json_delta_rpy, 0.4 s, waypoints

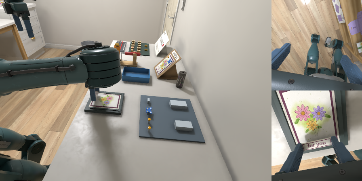R 424 -186 53, -1 -1 -100, -79 -62 1, 61. L 319 162 282, 0 0 -100, 0 -100 0, 110. Base. Camera 85 -688 524, 64 49 -60, 65 -76 7

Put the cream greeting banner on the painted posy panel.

{"right": {"position": {"x": -2.6, "y": 3.0, "z": 0.0}, "rotation": {"roll": 0.2, "pitch": 0.2, "yaw": 0.1}, "grip": 0.53}, "left": {"position": {"x": 1.0, "y": -0.8, "z": 0.0}}, "base": {"forward": 0.0, "left": 0.1, "turn_left": 0.0}}
